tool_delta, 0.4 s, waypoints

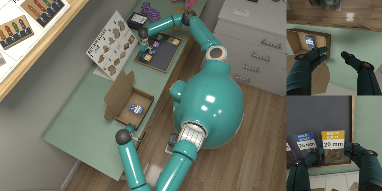R -46 1140 890, 1 100 -1, -50 0 -87, 51, tips 0 -35 145, 12 33 146, -12 33 146. L -136 1013 255, -4 95 30, -43 26 -87, 35, tips 0 26 146, 12 -25 147, -12 -25 147. Base. Camera 2032, -5 90 44, 100 5 0

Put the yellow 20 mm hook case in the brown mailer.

R503505489500501499485t500515497i500489498m500489498 L500500500501500500499i500500500m500500500 B500500500
